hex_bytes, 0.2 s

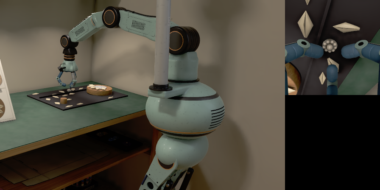R -369 480 1877, 2 100 2, -65 0 76, 30, tips 0 -23 133, 20 12 132, -20 11 133. Base. Camera 518, 2 25 97, 100 -9 0

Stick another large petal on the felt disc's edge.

A326AC7AD7DC82998CC98800800800800800800800800800800800800
